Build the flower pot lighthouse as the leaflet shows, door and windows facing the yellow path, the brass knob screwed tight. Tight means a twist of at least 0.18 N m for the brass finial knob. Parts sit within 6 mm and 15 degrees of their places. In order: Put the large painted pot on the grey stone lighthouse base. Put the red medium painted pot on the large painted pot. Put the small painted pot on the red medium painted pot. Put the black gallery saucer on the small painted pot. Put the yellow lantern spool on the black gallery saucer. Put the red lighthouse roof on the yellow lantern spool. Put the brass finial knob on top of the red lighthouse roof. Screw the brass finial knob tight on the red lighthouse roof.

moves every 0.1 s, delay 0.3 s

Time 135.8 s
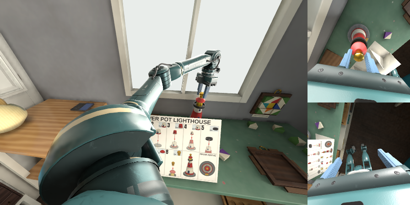C532 R595535242500600500540500408110e599514176 L573570389500600500546500411039e508532356 E565531

L500500500501447501500
L500500500501448501500
L500500500500449500500
L500500500500450500500
L500500500500456501494
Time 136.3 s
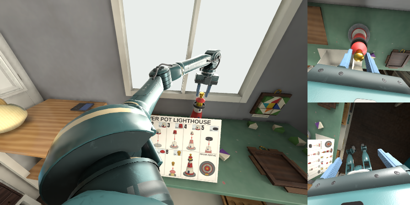C532 R595535242500600500540500408110e599514176 L573570389500600500598500480039e509532356 E565531

L500500500500471501500
L500500500500486500494
L500500500500495500500
L500500500500498500494
L500500500500500500500
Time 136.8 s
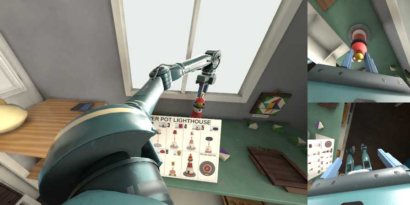C532 R595535242500600500540500408110e599514176 L573570389499600500581500559029e509533356 E565531

hold
L500500500500504500500
L500500500500523499494
L500500500500543499500
L500500500500552499500e498496500
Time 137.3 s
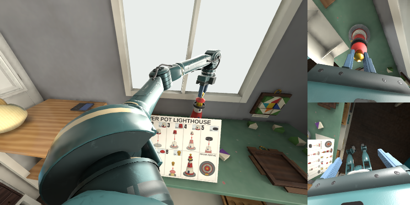C532 R595535242500600500540500408110e599514176 L573570389500600500580500560026e509533356 E565531

L500500500500554499500
L500500500500555499500
L500500500499555499500
L500500500499555499500
L500500500499554499500
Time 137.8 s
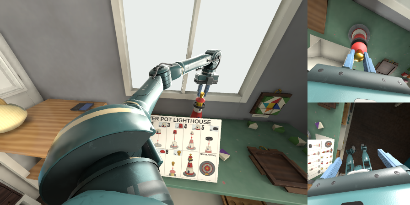C532 R595535242500600500540500408110e599514176 L573570389499600500600501492026e508532356 E565531

L500501500499555499500
L500501500499554498500
L500501500499554498500
L500501500499555499500
L500501500499555499500
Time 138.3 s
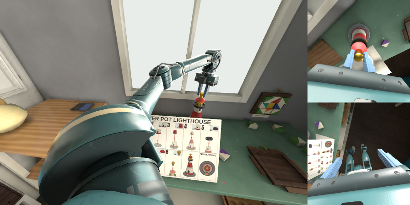C532 R595535242500600500540500408110e599514176 L573570389499600501536501407026e508532356 E565531

L500501500499555499500
L500501500499555499500
L500501500500553500500
L500501500500545500500
L500501500500538500500
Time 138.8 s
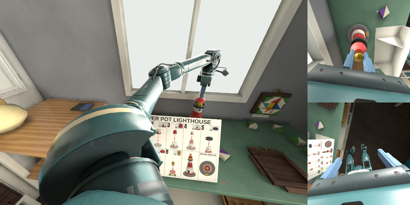C532 R595535242500600500540500408110e599514176 L573570389500600500440500420026e508532356 E565531

L500501500500534499500
L500501500500533499500
L500501500500533500500
L500501500500533500500
L500501500499534500500
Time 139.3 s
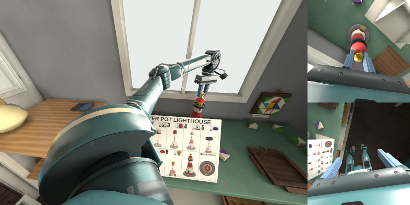C532 R595535242500600500540500408110e599514176 L573570389500600500401500484026e508532356 E565531

L500501500499534500500
L500501500500534500500
L500501500500531499504
L500501500500520499500
L500501500500508500500
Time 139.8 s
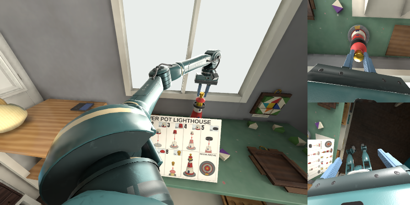C532 R595535242500600500540500408110e599514176 L573570389500600500410500543027e508532356 E565531

hold
hold
L500501501500500500504
hold
hold
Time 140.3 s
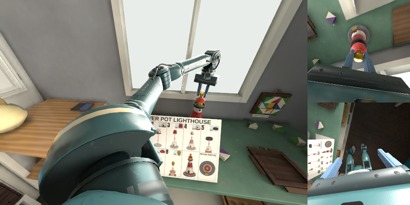C532 R595535242500600500540500408110e599514176 L573571389500600500423500563026e508532356 E565531

L501501501500511500500
L501501501500521500500
L500501500500517500500
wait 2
L500501500500501500523
L500499500
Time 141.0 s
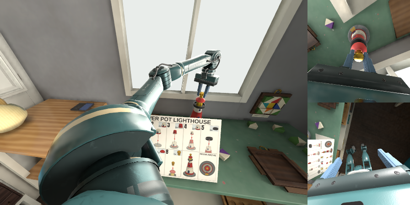C532 R595535242500600500540500408110e599514176 L573571389500600500437500577027e508532356 E565531

L500489500
L500477498500501500516
L500470488
L500469476500500500510e493485499
L499476461
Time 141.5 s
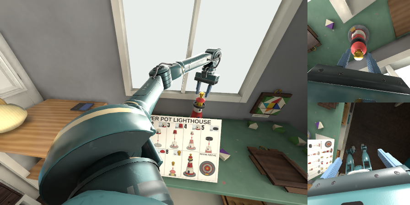C532 R595535242500600500540500408110e599514176 L573566389500600500437500578054e509530355 E565531

L498486450500500500511
L499492446e484490502
L500493445500500500507
L499494453
L500495464e498490498
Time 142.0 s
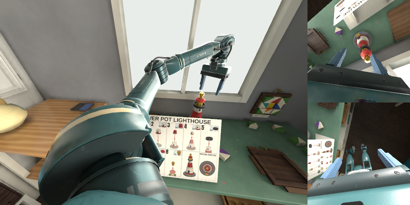C532 R595535242500600500540500408110e599514176 L573555367500600501438500578074e503525356 E565531

L500497481
L500499493
hold
hold
hold
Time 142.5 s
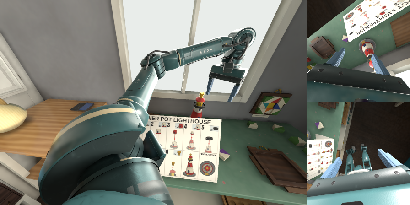C532 R595535242500600500540500408110e599514176 L572553351500600501437500578080e501521356 E565531

hold
hold
hold
hold
hold
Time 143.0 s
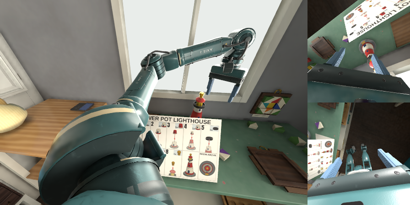C532 R595535242500600500540500408110e599514176 L572553351500600500437500578080e501521356 E565531

hold
hold
hold
hold
